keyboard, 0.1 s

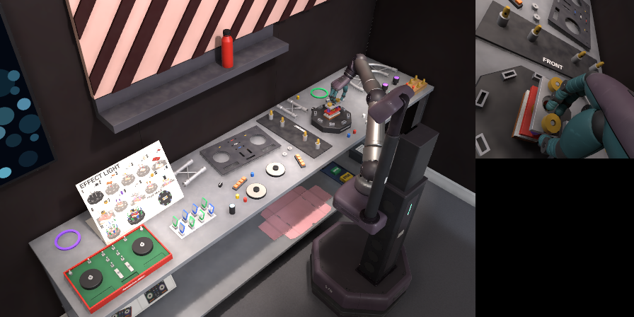R 548 1447 2105, 0 100 0, -91 0 -41, 33, tips 15 23 124, 24 70 125, 7 71 125, -10 41 66, -22 39 59. Base. Camera 1588, -1 67 75, 100 1 0

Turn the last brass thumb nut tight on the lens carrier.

> x22 thumb 0 3 0 index 0 -3 0 middle 0 -3 0
